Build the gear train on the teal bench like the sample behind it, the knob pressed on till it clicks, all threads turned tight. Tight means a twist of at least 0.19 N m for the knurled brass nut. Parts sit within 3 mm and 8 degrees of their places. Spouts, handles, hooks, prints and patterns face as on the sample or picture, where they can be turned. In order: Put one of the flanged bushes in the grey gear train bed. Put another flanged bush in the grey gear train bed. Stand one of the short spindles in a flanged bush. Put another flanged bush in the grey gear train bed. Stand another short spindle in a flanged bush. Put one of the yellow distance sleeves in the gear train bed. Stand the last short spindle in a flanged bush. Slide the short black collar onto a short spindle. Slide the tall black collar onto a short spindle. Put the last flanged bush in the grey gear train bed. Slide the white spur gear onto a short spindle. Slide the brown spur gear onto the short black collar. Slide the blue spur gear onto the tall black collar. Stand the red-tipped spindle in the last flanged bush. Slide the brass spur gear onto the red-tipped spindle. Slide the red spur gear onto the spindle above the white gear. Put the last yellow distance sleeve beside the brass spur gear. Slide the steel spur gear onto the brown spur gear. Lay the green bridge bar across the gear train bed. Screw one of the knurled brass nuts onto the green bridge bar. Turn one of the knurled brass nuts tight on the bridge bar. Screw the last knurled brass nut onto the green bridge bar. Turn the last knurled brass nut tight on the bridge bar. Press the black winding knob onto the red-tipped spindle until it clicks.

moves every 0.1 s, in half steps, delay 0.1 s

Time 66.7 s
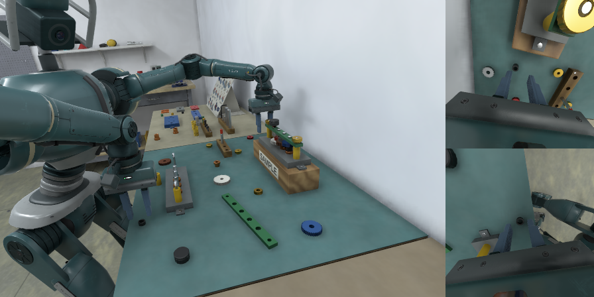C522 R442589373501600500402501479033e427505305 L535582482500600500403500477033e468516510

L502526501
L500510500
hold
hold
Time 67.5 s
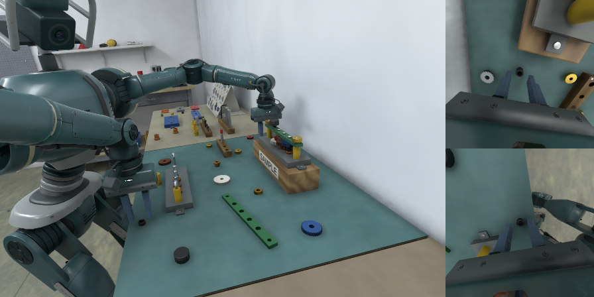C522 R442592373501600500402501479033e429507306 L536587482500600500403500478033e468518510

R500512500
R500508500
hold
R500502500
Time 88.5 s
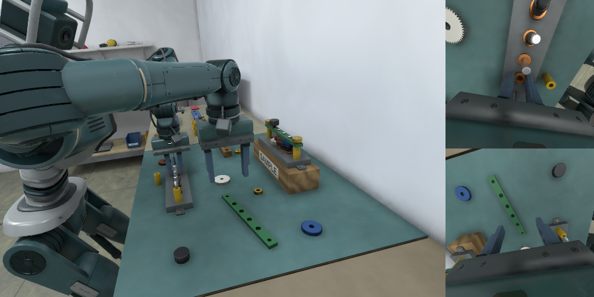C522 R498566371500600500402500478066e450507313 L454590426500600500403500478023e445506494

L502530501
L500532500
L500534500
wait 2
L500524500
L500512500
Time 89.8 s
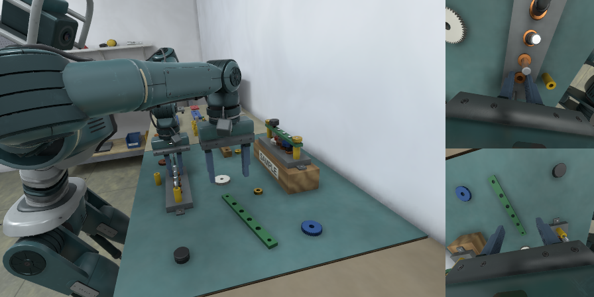C522 R498566371500600500402500478066e450507313 L454590426501600500403500478023e445505495

R496510520 L500498500500500500510
R492518545 L500494500
R489528571 L500476503
R486534587 L498452506500500500528e487470513
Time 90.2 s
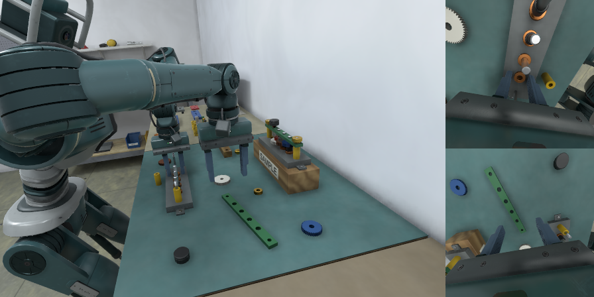C522 R497569379500600499402500478066e455506318 L454588426501600500403501477033e445504495

R484538595 L494428521e476456529
R485538598 L487414538e465452549
R485540598 L478426565e456462570
R486540597 L472448585e448474586
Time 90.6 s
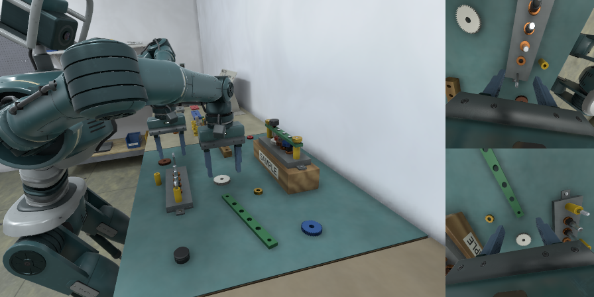C522 R494577400500600499402500478066e465506333 L452572434501600499403501478061e438495505

R484542593 L469470598e440488596
R487542582 L467484604e433500598
R492538558 L465490606e425510599
R495532532 L467490604e417514592
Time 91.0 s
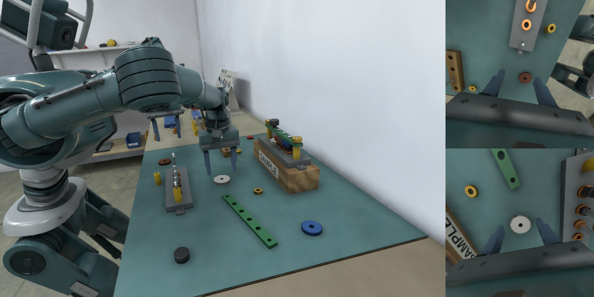C522 R492586417500600499402500478066e471509349 L445567456501600499403501478061e424494526

R497520513 L465490606e408520585
L467492604e400524579
L466494602
L470498594
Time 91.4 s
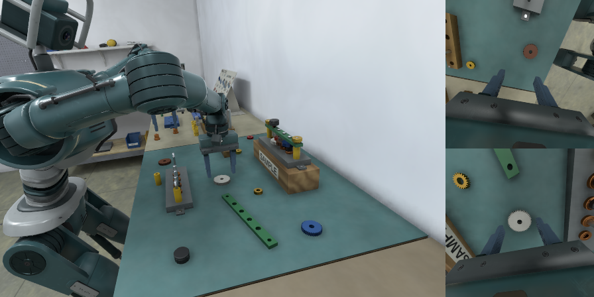C522 R492589419500600499402500478066e472510351 L438565478501600499403501478061e403500545

L478506572
L487512548
L494510523
L499504507502500501500
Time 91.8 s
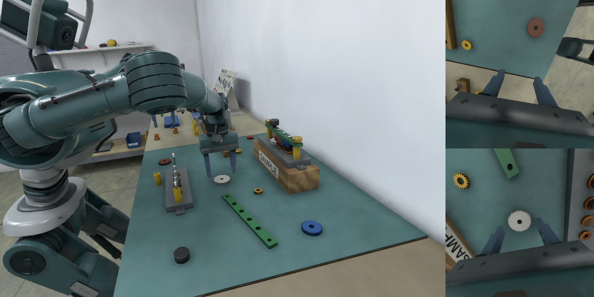C522 R492589419500600500402500478066e472510350 L435566490501600499403501478061e391507551

hold
hold
R500512500500502500500
R501524498
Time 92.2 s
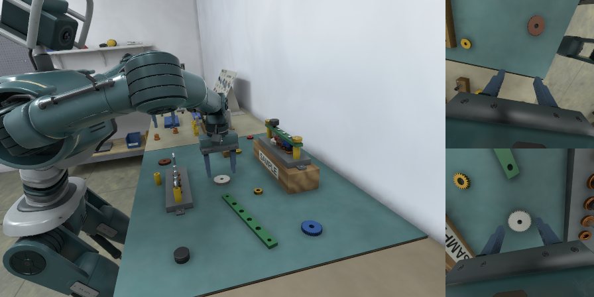C522 R492589419500600500402500478066e472510351 L435566490500600500403500478061e391507551

R501526498
R500520500
R499514502
R500508500
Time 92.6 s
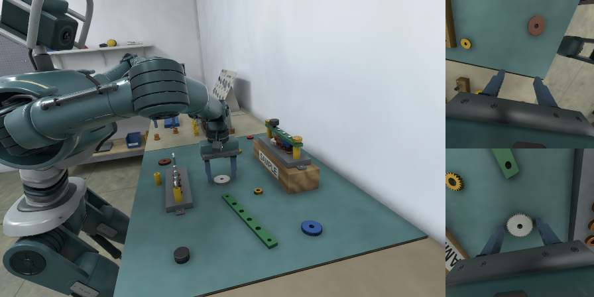C522 R492594419500600500402500479066e473513351 L435566490500600500403500478061e392507551

R500504500
hold
R500500500
R500500500500500500460
R500500500500500500460
R500500500500500500460
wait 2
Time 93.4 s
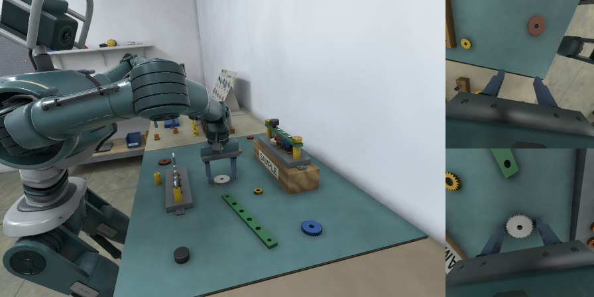C522 R492595419500600500402500479066e473513351 L435566490500600500403500478061e392507551

hold
R500500500500500500460
R500500500500500500490
R500496500500500500490
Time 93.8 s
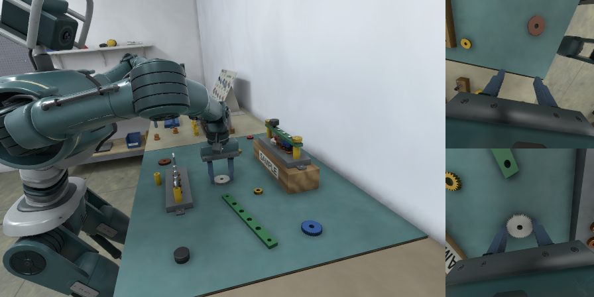C522 R492595419500600500402500479049e473513351 L435566490500600500403500478061e392507551

R500478500500500500490
R497456500
R484432500e487458487
R467418496
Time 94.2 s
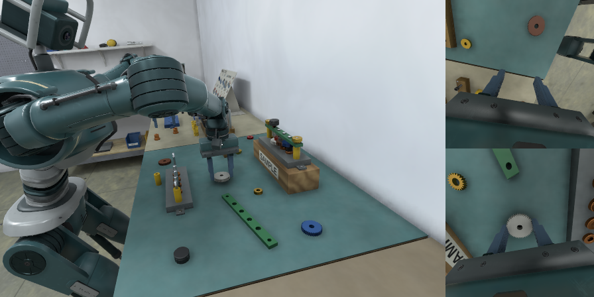C522 R491588419500600500402500479049e471508350 L435566490500600500403500478061e392507551

R444426496
R424442495
R408462492
R401478492
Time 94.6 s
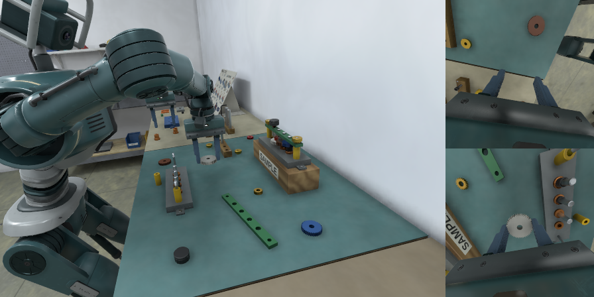C522 R478574418501600500402501479049e468500345 L435566490500600500403500478061e392507551

R407492491e488476498
R420500494
R444512496
R470520499
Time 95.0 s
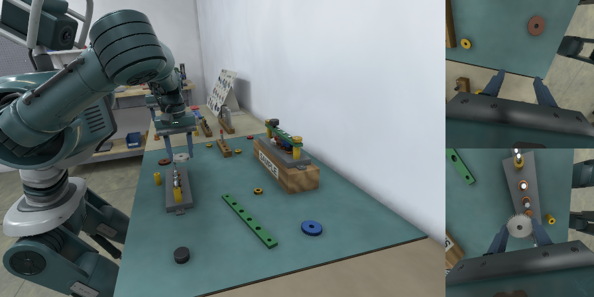C522 R459572417501600500402501479049e466496346 L435566490500600500403500477061e392507551

R487516500
hold
hold
hold
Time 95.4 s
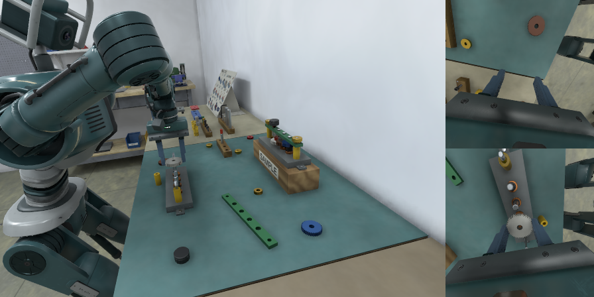C522 R457575417500600500402500479049e467497346 L435566490500600500403500478061e392507551

R502502501
R502506501
R500510500
R500512500
R500512500
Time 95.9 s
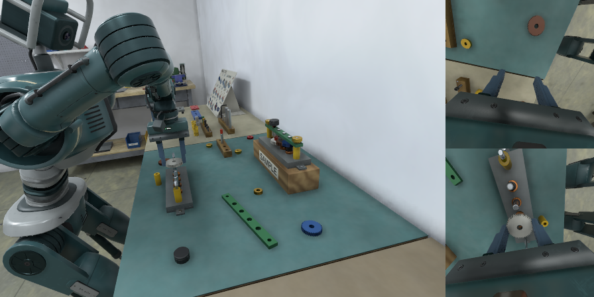C522 R457576417500600500402500479049e467498347 L435566490500600500403500478061e392507551

R500510500
R500510500
R500512500
R500512500
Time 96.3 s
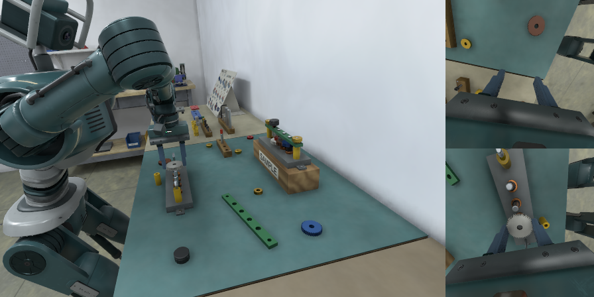C522 R457579417500600500402500479049e468499347 L435566490500600500403500478061e392507551

R500510500
R500510500
R500512500
R500512500
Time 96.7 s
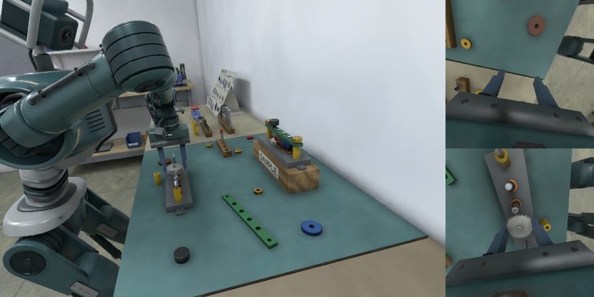C522 R457581417500600500402500479049e468500348 L435566490500600500403500478061e392507551

R500512500
R500512500
R500512500
R500510500
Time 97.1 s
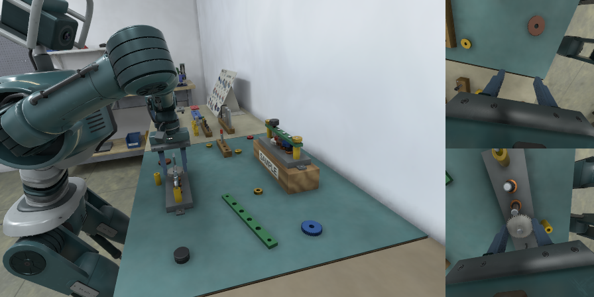C522 R457584417500600500402500479049e469502348 L435566490500600500403500478061e392507551

R500510500
R500512500
R500512500
R500512500
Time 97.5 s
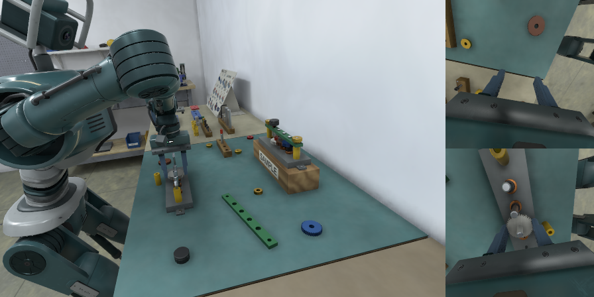C522 R457586417500600500402500479049e470503349 L435566490500600500403500478061e392507551

R499510502e501498506
R499508502
hold
hold
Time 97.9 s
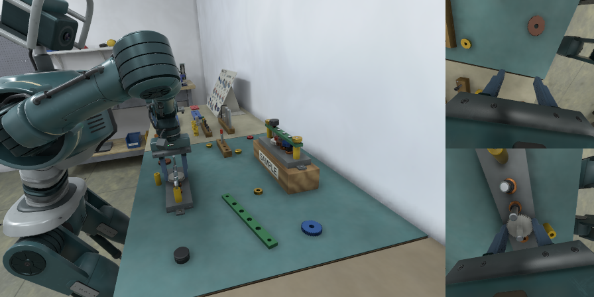C522 R457588417500600499402500479049e470503350 L435566490500600500403500478061e391507551

R500500500500500500511
hold
hold
hold
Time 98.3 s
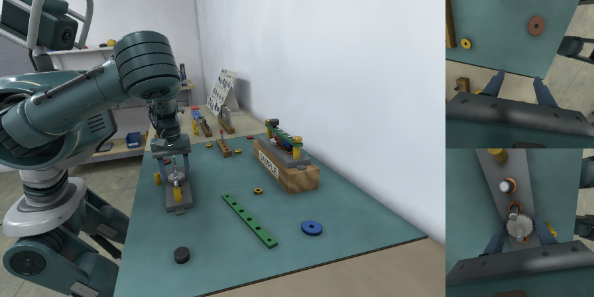C522 R457588417500600500402500479060e470503350 L435566490500600500403500478061e391507551

hold
R500488500 L499508492
R500468500 L500518477
R501452498 L503530456
R501444498 L504540438e574484470
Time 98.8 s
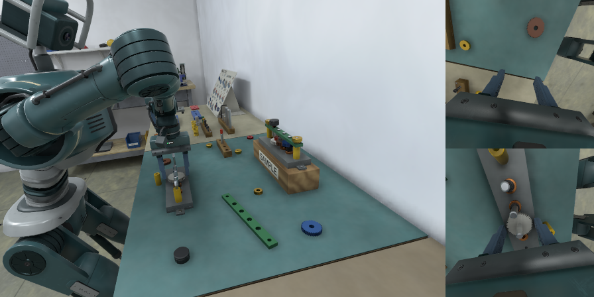C522 R457584417500600500402500479060e468500348 L435569486500600500403500477061e397506549

R516448490 L504548428e587486460
R537458476500500500496 L504552426e593490449
R560472461 L502552427
R574488450 L503550436
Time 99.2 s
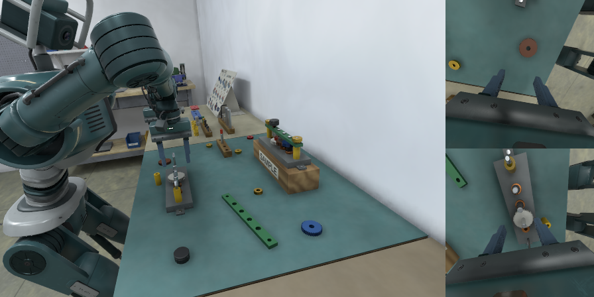C522 R462573414500600500402500479056e465498340 L436579471500600500403500478061e416504538

R585498443 L503546451
R588502443 L501536473
R588504443 L499524489
R588504443e487514469 L500510497
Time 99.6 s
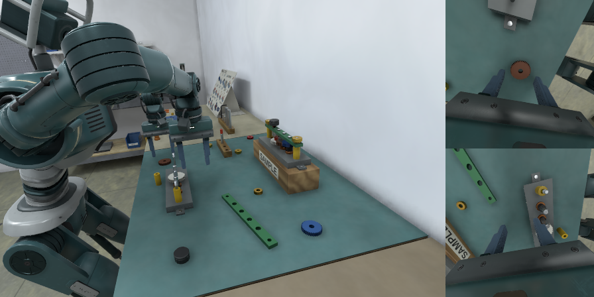C522 R480573401500600500402500479056e462503329 L436588462500600500403500478061e426507532

R588502443
R588502443
R586504441
R586504441
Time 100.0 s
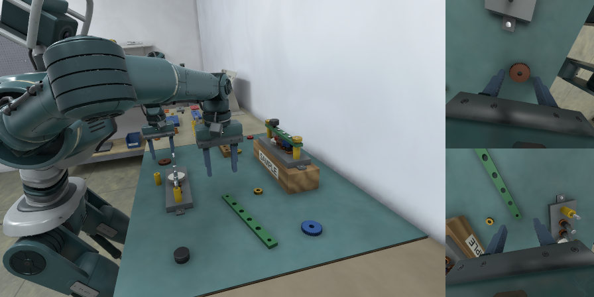C522 R498573388500600500402500479056e460506325 L436589462500600500403500477061e425507532

R588502443
R588502443
R588504443
R588504443e515508523
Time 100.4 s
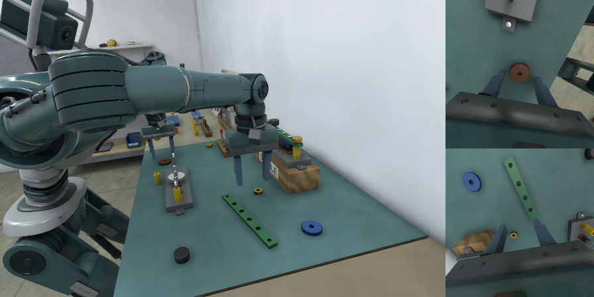C522 R516574375500600500402500479056e462510326 L436589462500600500403500478061e425507532

R587508444
R585514446
R576534451
R560554461
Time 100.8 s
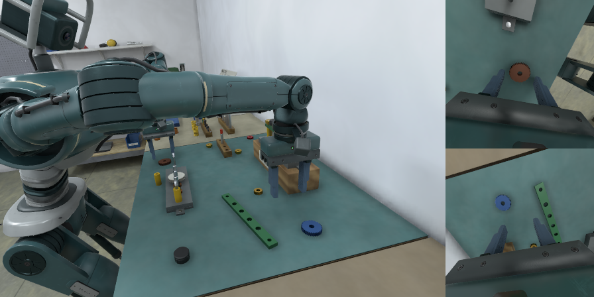C522 R534576362500600500402500479056e467514333 L436589462500600500403500478061e425507532

R539560477
R519552490
R507532498
hold
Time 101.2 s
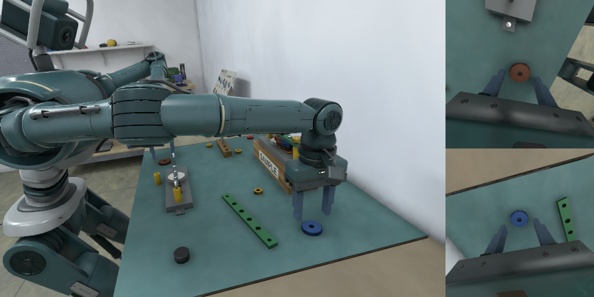C522 R541588358500600499402500479056e470521338 L436589462500600500403500478061e425507532

R499502502
R499500502
hold
L500508500
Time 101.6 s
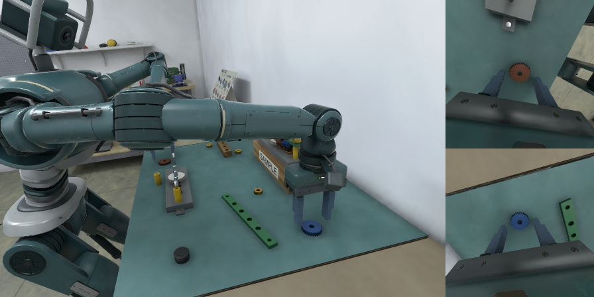C522 R541588358500600499402500479056e470521338 L436589462500600500403500478061e425507532

L500520500
L500526500
L500522500
L500514500
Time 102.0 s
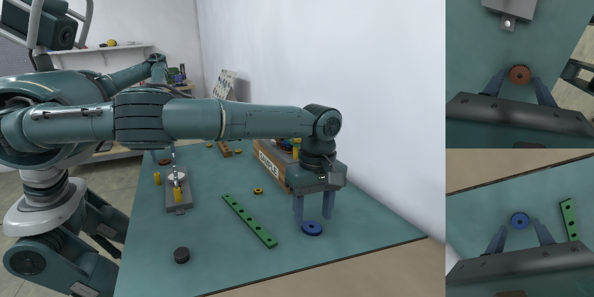C522 R541588358500600499402500479056e470521338 L436593462500600500403500478061e427510531

L500510500
hold
hold
L502500501500500500460
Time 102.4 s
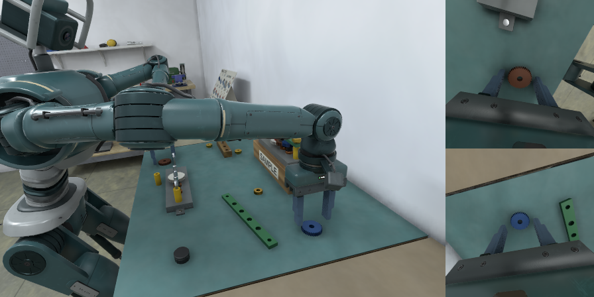C522 R541588358500600499402500479056e470521338 L436595462500600500403500478061e427511531

L502500501500500500460
L500500500500500500460
L500500500500500500460
L500500500500500500490
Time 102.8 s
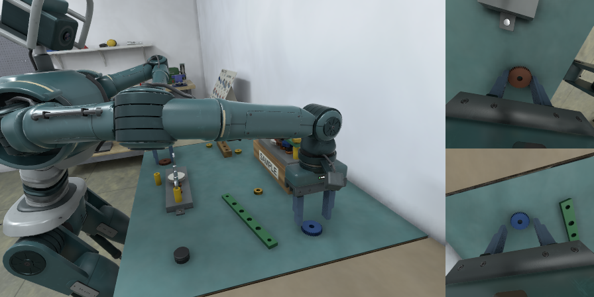C522 R541588358500600499402500479056e470521338 L436595462500600500403500478045e427511531

L500486500500500500490e497484497
L500464497500500500490
L504438488
L510418478
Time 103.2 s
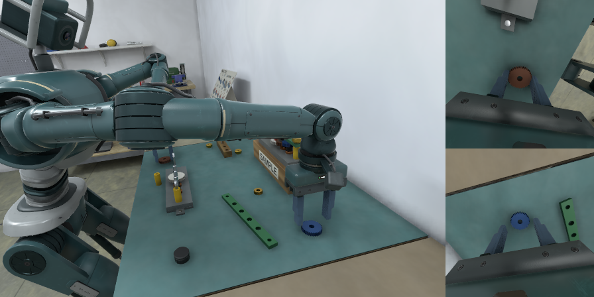C522 R541588358500600499402500479056e470521338 L436590462500600500403500478044e426506531

L518414458
L528422437
L534444420e542462426
L539464411e548472415
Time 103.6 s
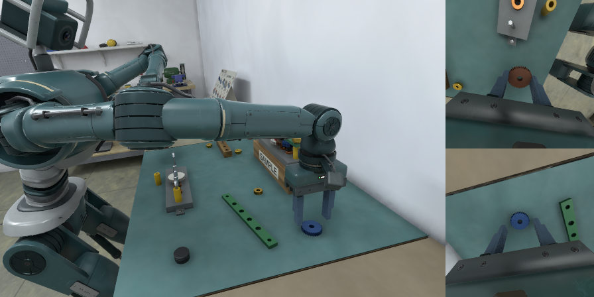C522 R541588358500600499402500479056e470521338 L440572451500600500403500478044e430497521

L541482405e550488409
L543492403e547498407
L542500400
L542504400
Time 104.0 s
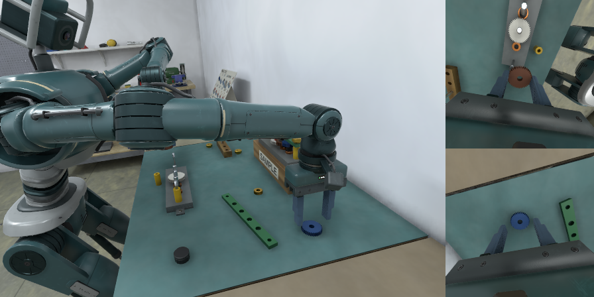C522 R541588358500600499402500479056e470521338 L449569431500600500403500478044e440496500

L543510406
L539516413
L529524436
L517530463
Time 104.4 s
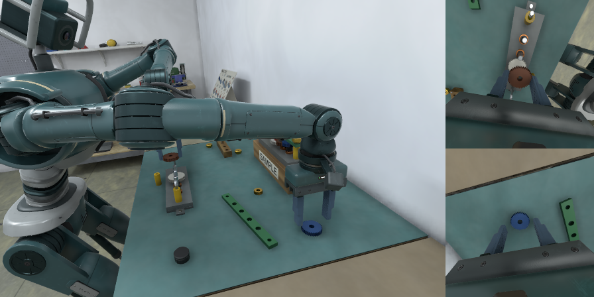C522 R541588358500600499402500479056e470521338 L457571411500600500403500478044e445500482

L510524485
hold
hold
hold
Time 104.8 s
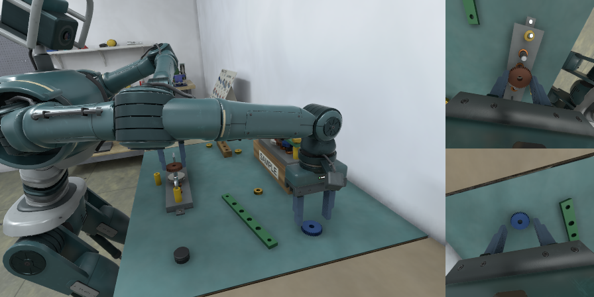C522 R541588358500600499402500479056e470521338 L459575408500600500403500478044e446502480

L500504500
L500508500
L500510500
L500510500
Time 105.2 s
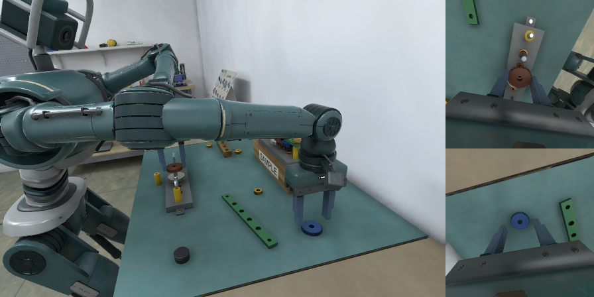C522 R541588358500600499402500479056e470521338 L458576408500600500403500478044e446503480

L499510502
L499512502
L500512500
L500512500
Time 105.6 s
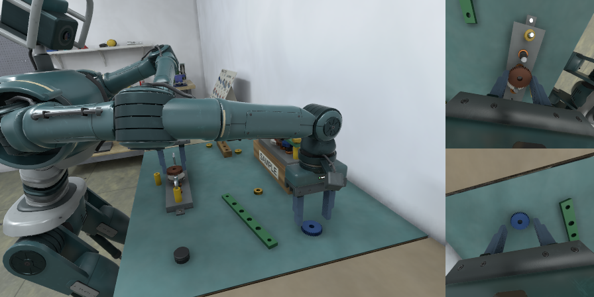C522 R541588358500600499402500479056e470521338 L458578408500600500403500478044e447504480

L500512500
L500512500
L500510500
L500510500
